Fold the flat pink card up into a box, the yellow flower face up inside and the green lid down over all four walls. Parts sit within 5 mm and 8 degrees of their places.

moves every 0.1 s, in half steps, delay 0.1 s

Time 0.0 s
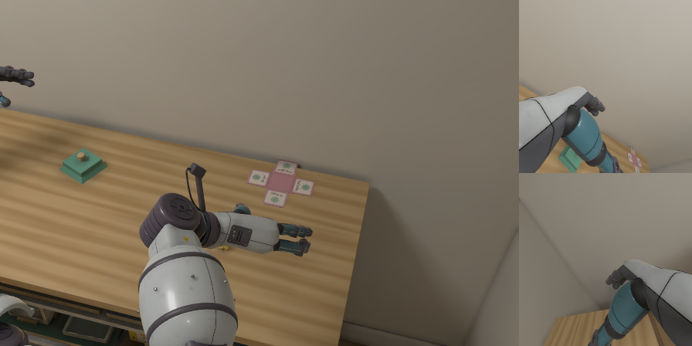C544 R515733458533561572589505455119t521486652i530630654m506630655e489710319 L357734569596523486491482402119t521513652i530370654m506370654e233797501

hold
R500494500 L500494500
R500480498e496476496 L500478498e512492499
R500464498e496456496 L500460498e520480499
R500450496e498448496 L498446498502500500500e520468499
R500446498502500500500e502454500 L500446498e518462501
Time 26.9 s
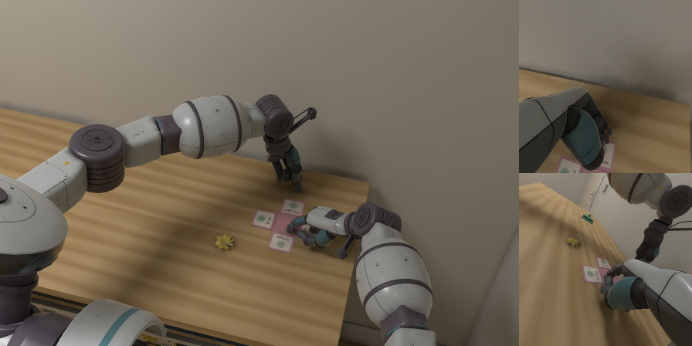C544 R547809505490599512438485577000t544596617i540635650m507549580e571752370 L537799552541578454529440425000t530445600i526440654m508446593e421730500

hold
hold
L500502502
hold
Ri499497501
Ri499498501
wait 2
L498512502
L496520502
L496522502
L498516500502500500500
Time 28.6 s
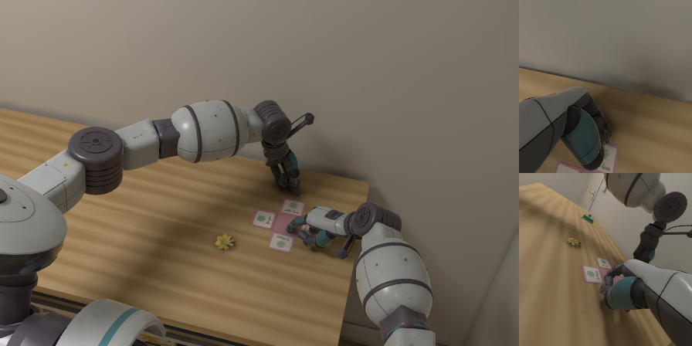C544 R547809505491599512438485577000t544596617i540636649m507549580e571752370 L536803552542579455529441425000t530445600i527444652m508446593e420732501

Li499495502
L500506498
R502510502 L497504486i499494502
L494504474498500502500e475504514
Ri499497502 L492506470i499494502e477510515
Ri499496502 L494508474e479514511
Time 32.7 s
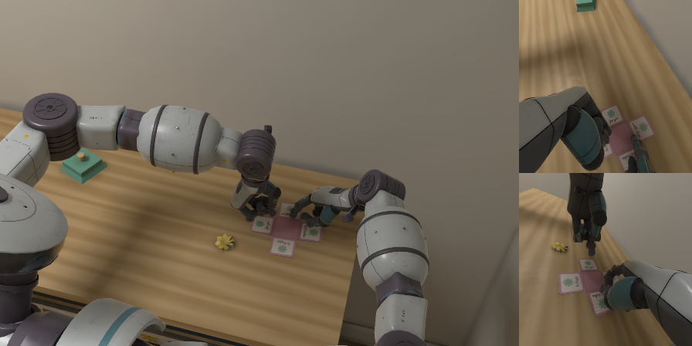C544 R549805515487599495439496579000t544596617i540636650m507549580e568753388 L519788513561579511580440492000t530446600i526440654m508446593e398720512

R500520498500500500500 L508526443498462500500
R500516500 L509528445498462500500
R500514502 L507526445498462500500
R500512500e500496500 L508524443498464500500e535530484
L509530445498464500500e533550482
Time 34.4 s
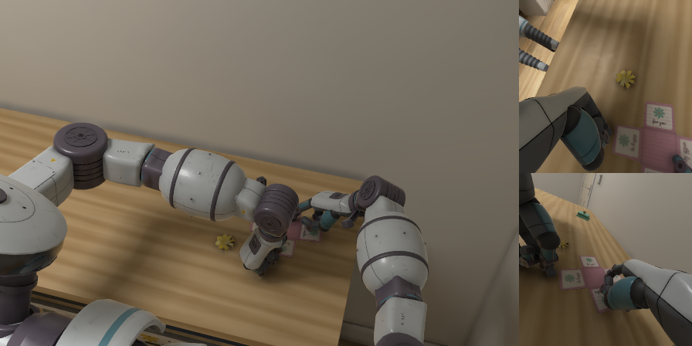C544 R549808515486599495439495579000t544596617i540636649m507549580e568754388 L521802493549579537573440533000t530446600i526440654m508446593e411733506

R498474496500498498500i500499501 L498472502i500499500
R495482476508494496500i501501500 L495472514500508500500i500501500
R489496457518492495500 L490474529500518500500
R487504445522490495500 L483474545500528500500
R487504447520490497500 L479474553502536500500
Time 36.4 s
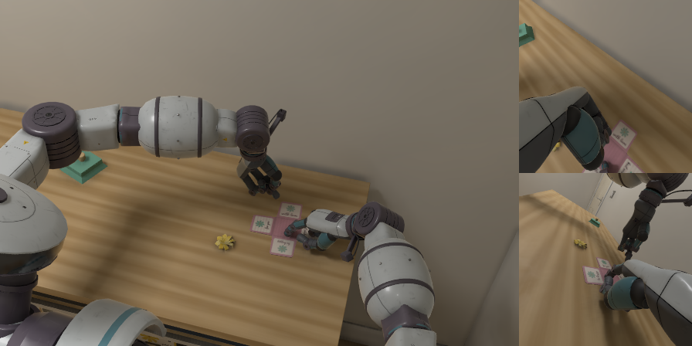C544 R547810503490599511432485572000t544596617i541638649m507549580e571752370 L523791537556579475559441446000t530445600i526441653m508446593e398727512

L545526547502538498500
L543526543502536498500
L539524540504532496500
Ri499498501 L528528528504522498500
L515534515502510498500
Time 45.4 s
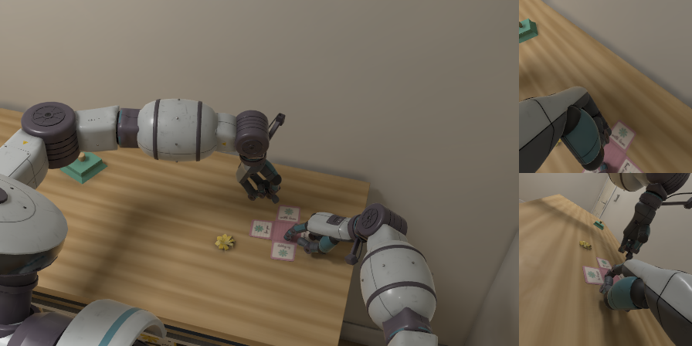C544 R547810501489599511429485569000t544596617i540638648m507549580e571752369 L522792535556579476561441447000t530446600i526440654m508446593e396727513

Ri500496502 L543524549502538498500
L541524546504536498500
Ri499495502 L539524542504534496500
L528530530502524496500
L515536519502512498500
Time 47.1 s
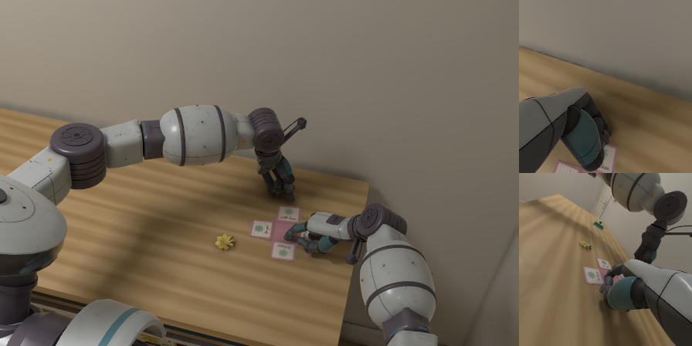C544 R547810501489599511429484569000t544596617i540637649m507549580e571752369 L532803545547579460539441429000t529446600i526442653m508446593e407734508

L494506472
L497506482
Ri499495502 L501504488i499497501
R502512502i499497501 L503500490i499497501
Ri498497501 L501494488i499499500
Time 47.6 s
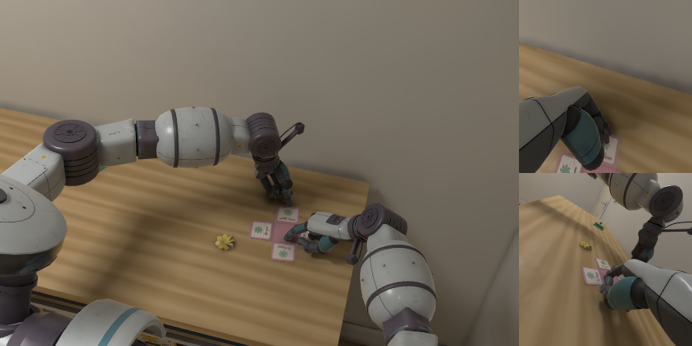C544 R547809501488599511429484568000t544596617i541635650m507549580e571752369 L530802541547579461539442429000t530445600i526438654m508446593e405734509

L501484486i500499500
Ri497497501 L501474486i499500500
L501464482i501507498
L498462474
Ri496497501 L498462464
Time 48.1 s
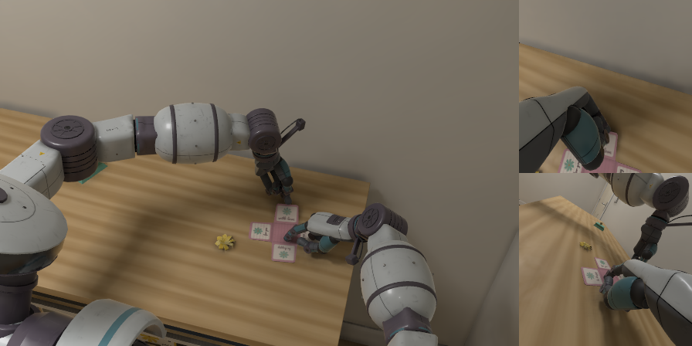C544 R547809501488599511428484568000t544596617i542635650m507549580e571752369 L530796539547579461539442429000t530445600i525434655m508446593e403729510

L497468452i500504499
Ri496498500 L496480442i500504499
L496494438
L494510442
L493520450
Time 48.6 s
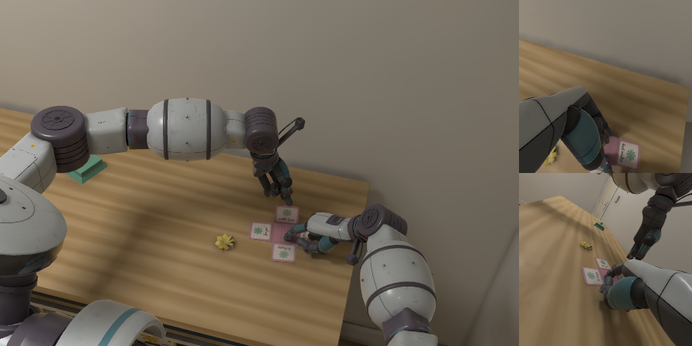C544 R547810501488599511428484568000t544596617i540636649m507549580e571753369 L528790524547579461539442429000t530445600i526442653m508446593e399727512

Ri497495502 L494528462
L497526476
L502502500
L503476520498498500500
Ri497495502 L495470518498486500500i500499500
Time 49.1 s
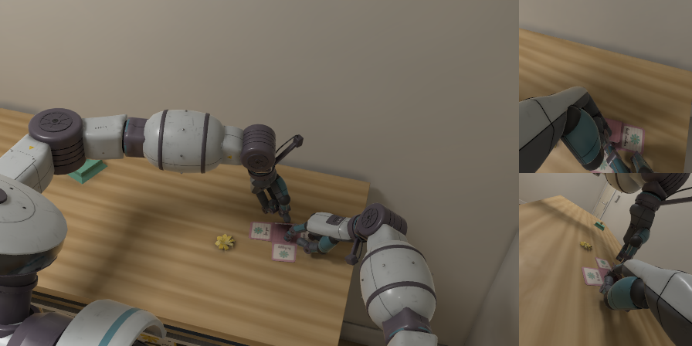C544 R547810501488599511428484568000t544596617i540636649m507549580e571752369 L528792520547579460539441429000t530445600i526442653m508446593e398728512

L486482501498472502500
Ri497495503 L479490491500464502500
L479490489500462502500i500499501
R502502502i497496502 L479490489498462502500
R502492502 L481490489498462502500e494482502
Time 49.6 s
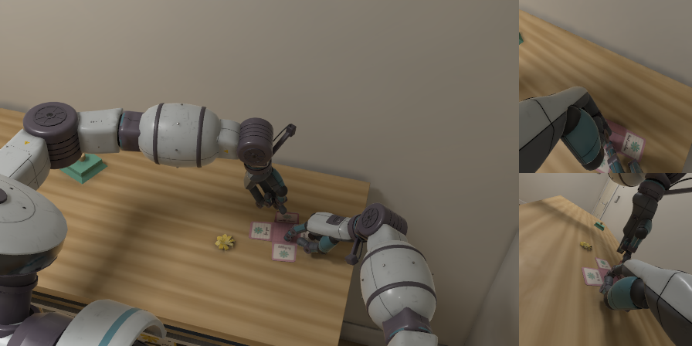C544 R547809501488599511428484568000t544596617i540635650m507549580e571752369 L524788520556579473556441443000t530445600i526440654m508446593e395725513

R502484502i498497501e504484502 L481490489498462502500
R502478502 L483488485498462502500i500501500
R500478506496500498500i502502499 L483490481498462502500
R501482516492500501500i503503498 L487492479498462502500
R504490532484500501500i502503499 L491498477498462500500
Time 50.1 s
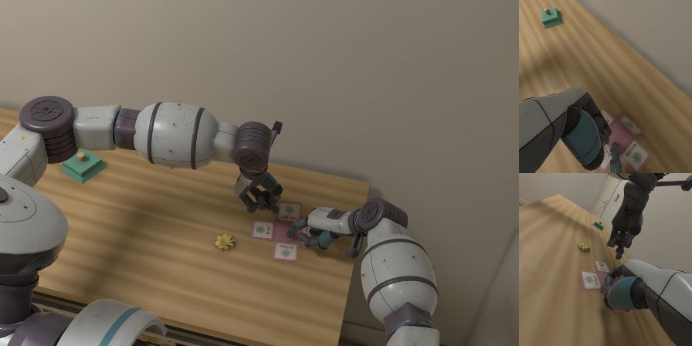C544 R547805502490599508428487568000t544596617i538633651m507549580e571750372 L519785517561579493573441466000t530445600i526440654m508446593e394721514

R507494544480502503500i501502499 L494502474498462500500
R505500544480502503500 L498508468498464502500
R506504534484500501500 L501512460498464502500
R503510518490500501500 L507516451498462500500
R500516506 L511520449498462500500
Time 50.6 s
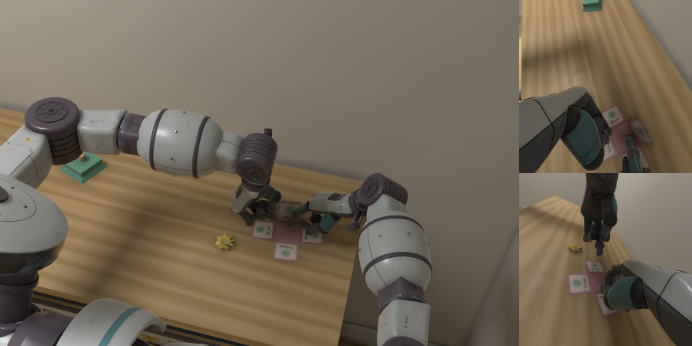C544 R548804510487599493429496570000t544596617i540636649m507549580e568753388 L518786509560579512580440493000t530446600i526440654m508446593e399723512

R500518498 L513524445498462500500
R500518498 L515526445498462500500
R500516500 L515524445498462500500
R500514502 L515524447498462500500
R500514500 L515526445498462500500
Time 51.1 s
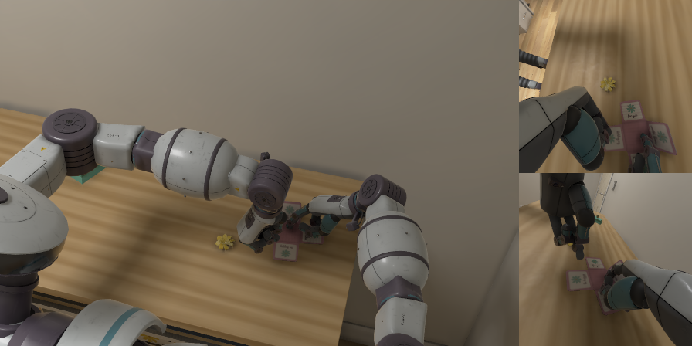C544 R548808510487599493429496570000t544596617i540636649m507549580e568755388 L522792496553579530577440522000t530446600i526440654m508446593e410727507

L515530449498464500500
L513540459498470500500
R498510500498500496500i499499501 L510548471500478500500
L505540486
Ri499498501 L502520496
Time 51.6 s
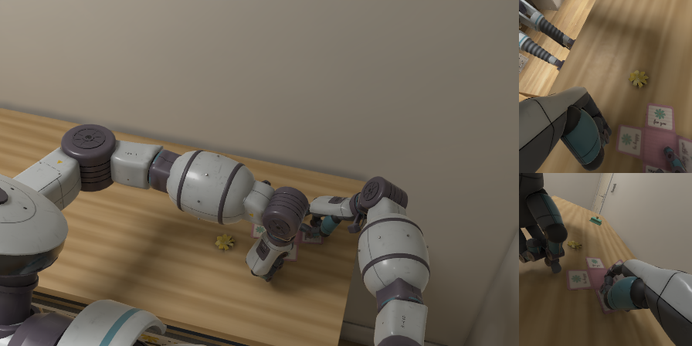C544 R548808510486599494429494570000t544596617i541637649m507549580e568755387 L524802486544579543568440541000t530446600i526440654m508446593e417734502

Ri499498501 L500508502498500500500
Li500499500
R500510502
hold
R500508502 L500502502i499497501
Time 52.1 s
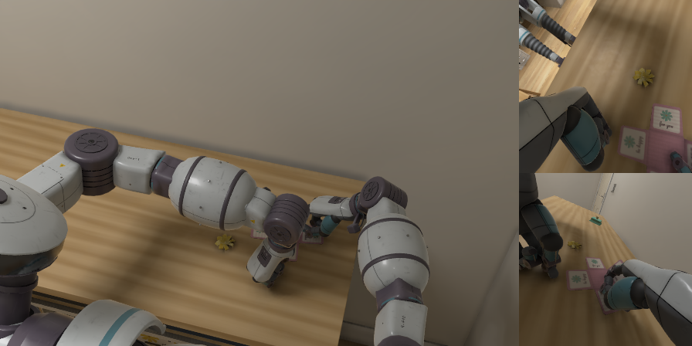C544 R548808510486599494429494570000t544596617i540637649m507549580e568755387 L524803486543579543568440542000t529447600i526442653m508446593e417734502

R498500500i499498501 L500494502
R498490500 L500484502i499496501
R500482500e504482502 L500476502
R502476502 L502474502i500501500
R509482509500496498500i500501500 L510488503500496500500
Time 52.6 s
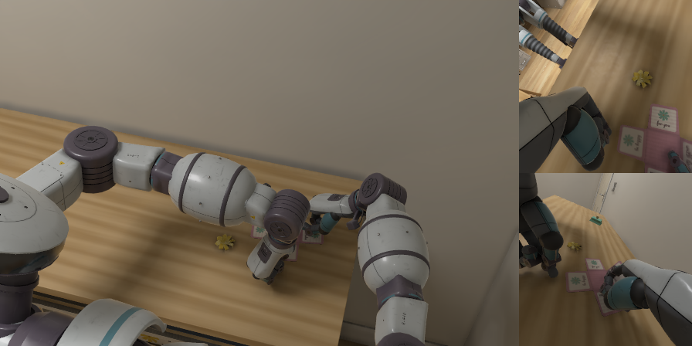C544 R549804511488599493429496570000t544596617i540635650m507549580e569753388 L525798486543580542568440542000t530446600i526440654m508446593e417732502

R513494517500490500500i500501499 L520504507500492500500
R513506515 L518516507500492500500
R507512510 L510516503
R502512502 L500514500i500501500
R498510498 L498510498
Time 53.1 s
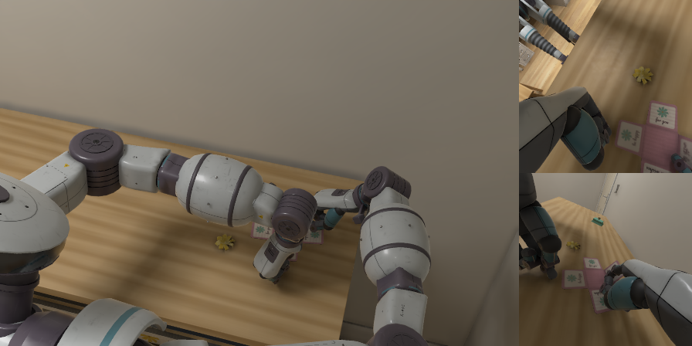C544 R551806513488599492426496567000t544596617i540636649m507549580e567754392 L528801487541580544566440545000t530445600i526440654m508446593e420734501

R500512498 L498512498i500501500
R500514500 L500512500
R500514502
R500514500
hold
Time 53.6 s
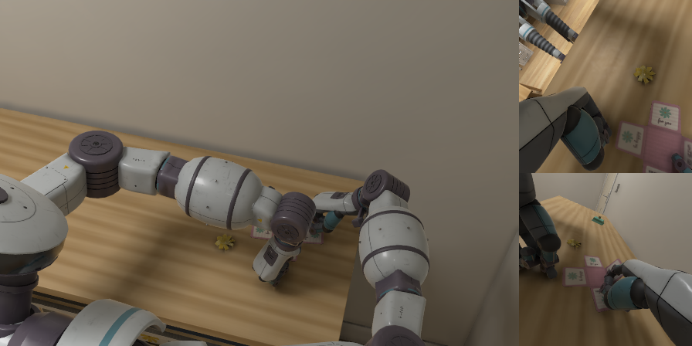C544 R551808513487599493426495567000t544596617i540636649m507549580e567755392 L527803487542579544566440545000t530445600i526442653m508446593e420735500

Ri500500501
hold
Ri500499501 Li500497501
L502504504
L503504516i499497501
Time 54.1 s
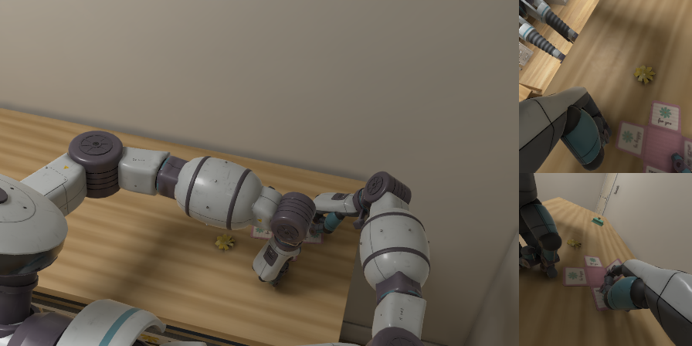C544 R551808513486599494426494567000t544596617i540637650m507549580e567755392 L527803487542579544566440545000t530445600i526442653m508446593e420735500

L504506530
L504504536i499496501
L504504530
Ri500499500 L503504520
Ri501496501 L503502514i499494502
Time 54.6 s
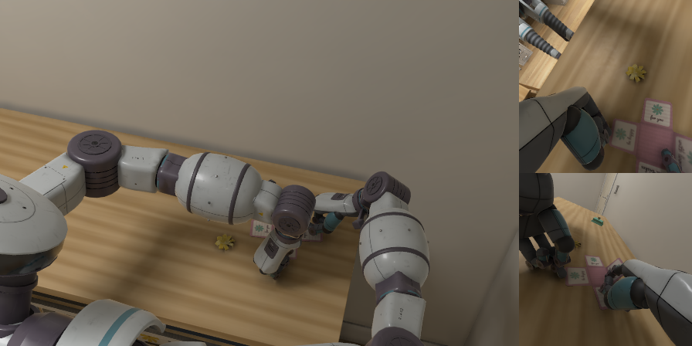C544 R550809513486599494426494567000t544596617i540640648m507549580e567755392 L528803493541580544566440545000t530445600i526442653m508446593e419734501

Ri501496501 L502498508i499493502
Ri500494502 L502492508
L501482510i499494502
Ri500493503 L501472512i500502500
Ri500493503 L501464516i501505498
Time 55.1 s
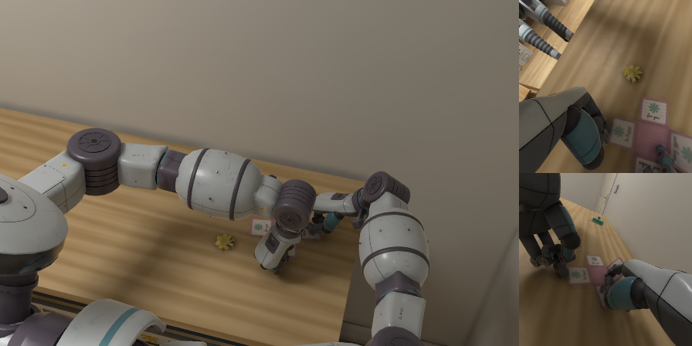C544 R550809513487599494426494567000t544596617i540640648m507549580e567755392 L528798495541580544566440545000t530445600i525433656m508446593e419732501

Ri500492503 L503462522i502509497
Ri500492503 L506460534i501508497
Ri499492503 L506466540i501505499
Ri499492503 L507474552i500502500
Ri499492503 L508488558i500499500
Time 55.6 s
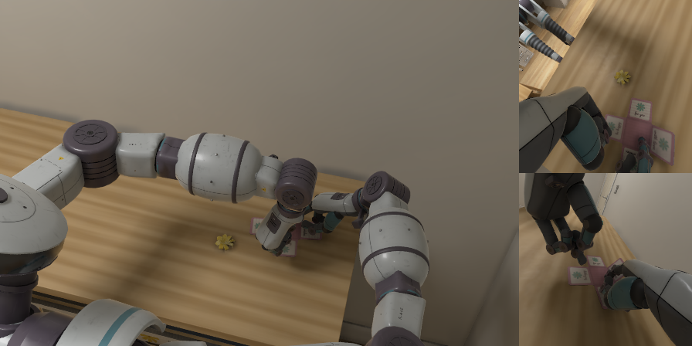C544 R550808513486599494426494567000t544596617i541637649m507549580e567755392 L529790505541580544566440545000t530445600i526441653m508446593e419727502

L508504558i500499500
Ri499492503 L507518550
L506526538i500499501
L503526524
Ri499491503 L502502500
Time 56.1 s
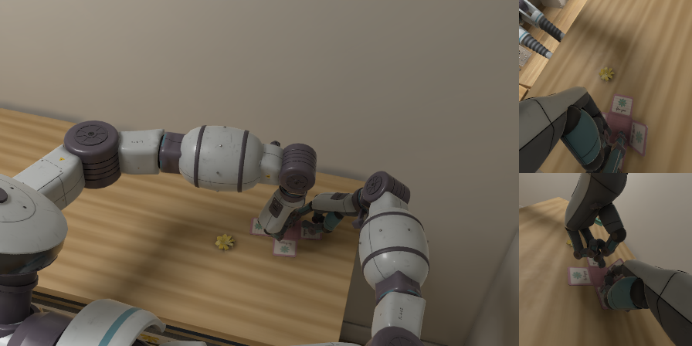C544 R550808513486599494426494567000t544596617i541637649m507549580e567755392 L530794514541580544566441545000t530445600i526440654m508446593e419729501

L495476480502504500500
L479466479502516500500i500501500
R502510498 L460472495502530500500i500502500
L448480507500538502500i500501500
R500508500i498492502 L446486509500542502500
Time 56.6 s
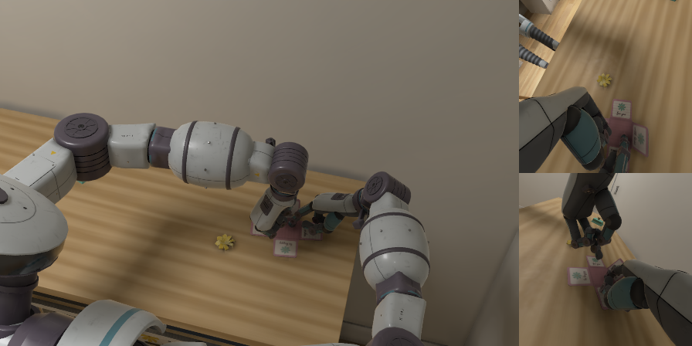C544 R550808513486599494426494567000t544596617i541635650m507549580e567755392 L522787512550579536575440529000t530445600i526440654m508446593e410725507

R502500498i498492502 L451494511500542502500
R502492498i498493502 L455500513500542502500
R502482498i499494502 L457510517500540502500
R502478500i499498501 L455516521500540500500
R506480496502500498500i501505499 L455526525500542500500
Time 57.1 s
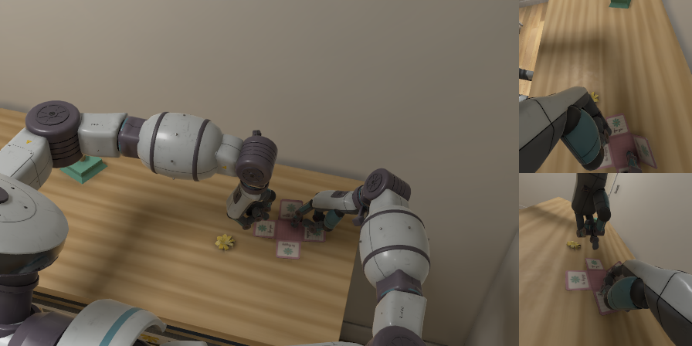C544 R551805513488599493426495567000t544596617i539629652m507549580e567754392 L511789515559579516580440499000t530445600i526440654m508446593e394724514

R511488491508500498500i501507498 L458530529500542500500
R523496483514500497500i501506498 L462534528500540500500e445508515
R533504476520500497500 L464538528500540500500
R533510478520500499500 L469548522498534500500
R523516483516500499500 L475556518498524500500
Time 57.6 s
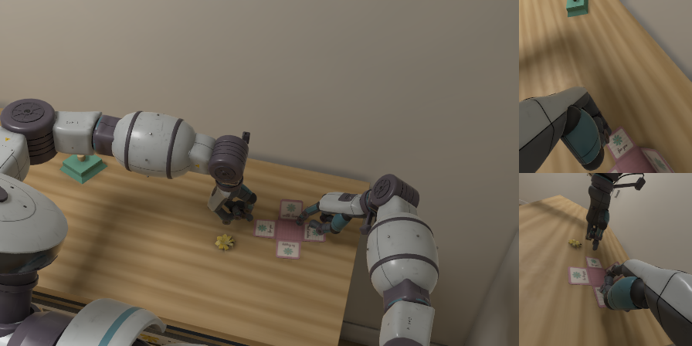C544 R557804509490599505426489566000t544596617i540636650m507549580e569753382 L502798520561579497576441474000t530445600i526440654m508446593e379728518

R513516491 L489542511500512500500
R506520498 L496522504
R500518500 L500508498
R500518500
R500516500e502496498 Li499497501
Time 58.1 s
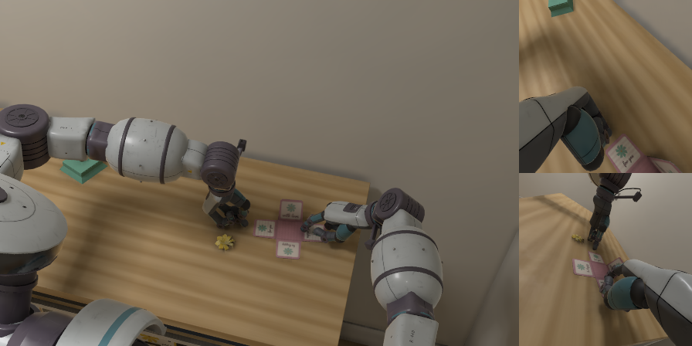C544 R558809508490599509426487566000t544596617i540636650m507549580e569755379 L501803522561579494574440469000t530446600i526443653m508446593e377731518

R500516502e500500500
R500512500500500500500e500502500
R500512500 Li499496501
Li499496501
Li499495502
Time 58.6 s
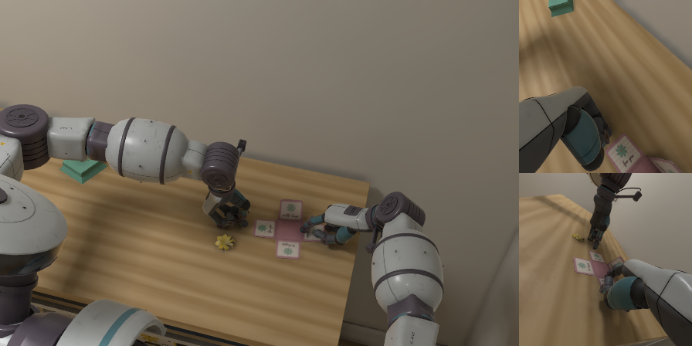C544 R558810508488599510426485566000t544596617i540638649m507549580e569755379 L501803521561579494574440469000t529446600i526442653m508446593e377731518

R500508502i500498501 L502504500
R500500502 L502496500i499494502
R500490502i501497501 L502486500
R500480500 L502478500
R498474502i500498501 L502470500i499500500
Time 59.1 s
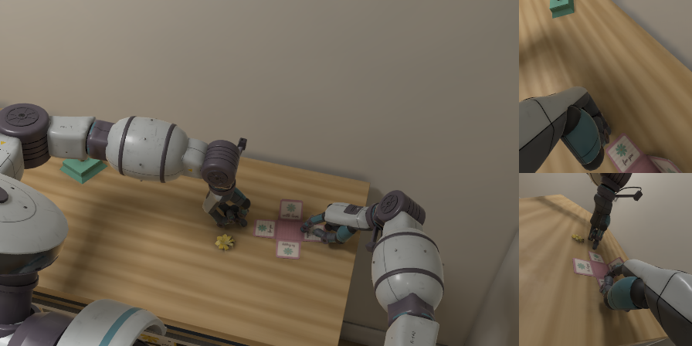C544 R558807508489599509426486566000t544596617i541635650m507549580e570754379 L501800522560579493575441470000t530445600i525437655m508446593e377730518

R489476513490500499500i500501500 L500456500i500503499
R478482525482498501500 L500440500
R472490534478498501500 L502420500500498500500i500503499
R474498534478498501500 L508414494500494500500
R481506521484500501500 L521438477500482500500i500501500e526462494
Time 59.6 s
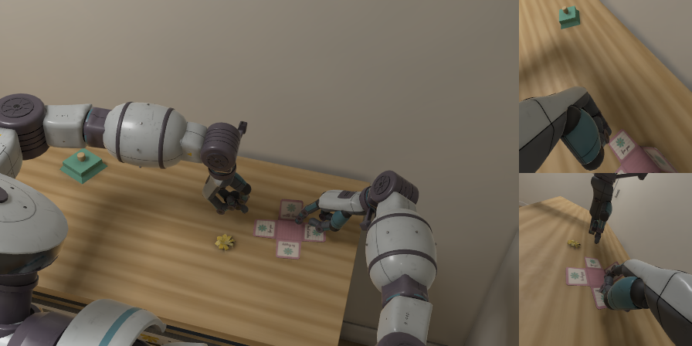C544 R553804514488599496425494566000t544596617i541636650m507549580e567754391 L501784521561579495575440471000t530445600i526440654m508446593e377721518

R491510511e496498524 L531476458498470500500e547480489
R498512502498500500500 L541498447498462500500
R500512502 L543498447500462500500
R498516500 L539502449500462500500
R500514500 L539502453498460500500
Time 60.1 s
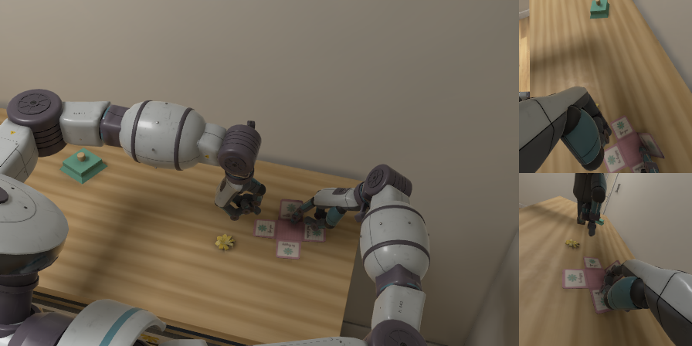C544 R552807515488599492425496566000t544596617i541636650m507549580e567754395 L511781510560579513580440496000t530445600i526440654m508446593e391719515

R502512500 L541500451498460500500
R502514500i499500500 L541500449500462500500
R500514500 L541500449500462500500
L543502451498460500500
L543502451498460500500
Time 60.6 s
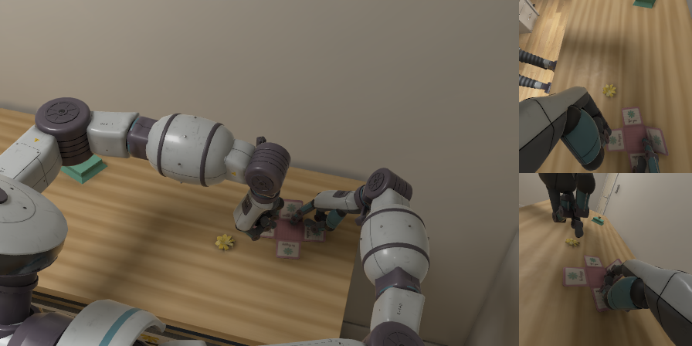C544 R552808515487599493425495566000t544596617i541637649m507549580e566755394 L521781498552579532576440525000t530445600i526440654m508446593e408720508

R500510500 L543504453500462500500
Ri498498500 L539514455500466500500
L534530462498470500500
L521560479498480498500
Ri498497502 L508582494500492498500
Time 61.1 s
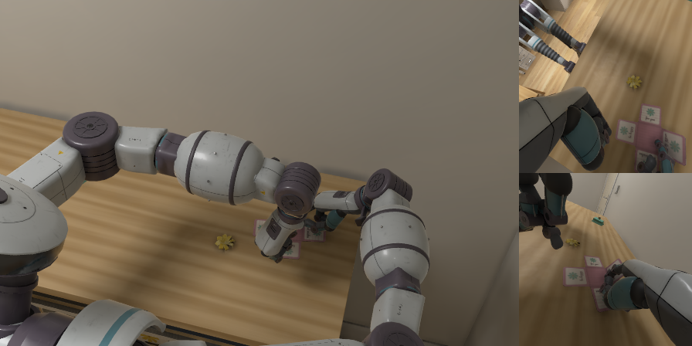C544 R552809515487599493425494566000t544596617i540638648m507549580e566755394 L529787488541580545566440546000t530446600i526440654m508446593e422724500

L498584502
Ri498496502 L498564500
L500542500
L500524500e500530498
L500516502e498532498
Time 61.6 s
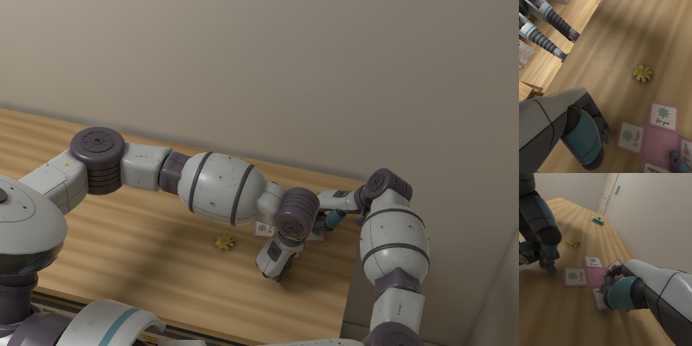C544 R552808515486599493425494566000t544596617i540637649m507549580e566755394 L529802488541579545566440546000t530446600i526440654m508446593e422733500

L500514502e498530498
L500510502e502518498
Ri498496502
hold
hold
L503506518i500498501
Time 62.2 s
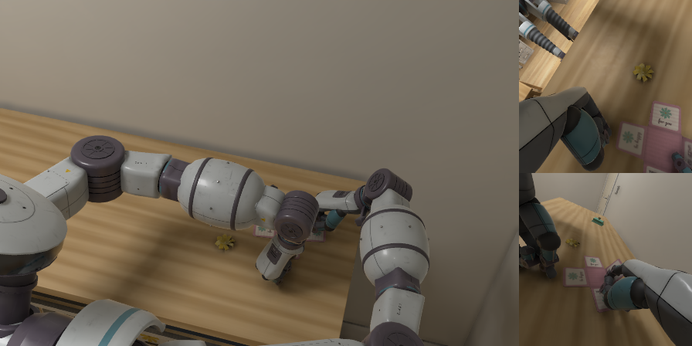C544 R552808515486599493425494566000t544596617i540636650m507549580e566755394 L529803488541579545566440546000t530446600i526442653m508446593e421737499

L504506532500502500500
Ri499496501 L504506536
L504504528
L503504518i499497501
hold
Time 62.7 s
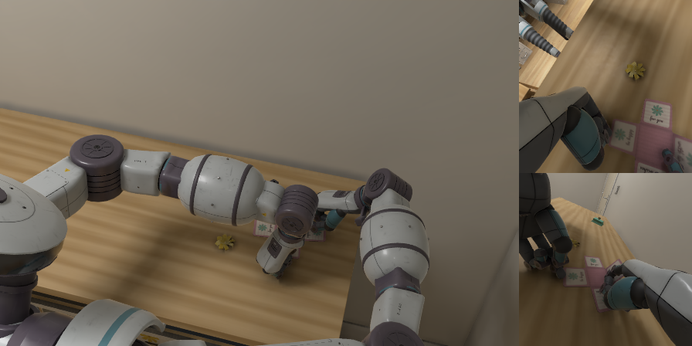C544 R552808515487599493426494566000t544596617i539637649m507549580e566755394 L530803493541579545566440545000t530445600i526442653m508446593e421737500

hold
Ri500494502 L503506510
Ri501494502 L503504512i499497501
L503498512
L501494514i499497501
L501490514
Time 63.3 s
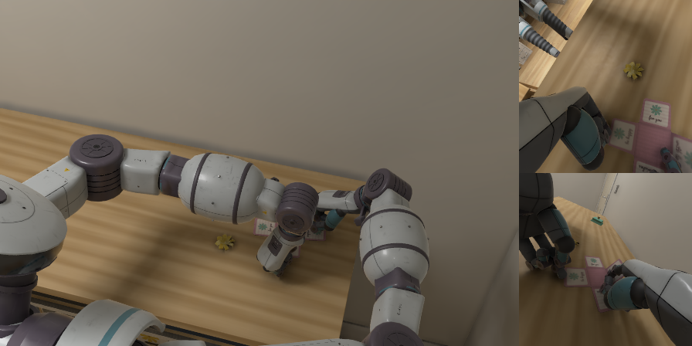C544 R552808515487599494426494567000t544596617i539637649m507549580e566755394 L530802494541579545566440545000t530445600i525439654m508446593e421736500

Ri501493502 L501486514i500501500
Ri502493503 L501482512
Ri502493503 L501482512
Ri502493503 L501488510i500503499
Li501507498
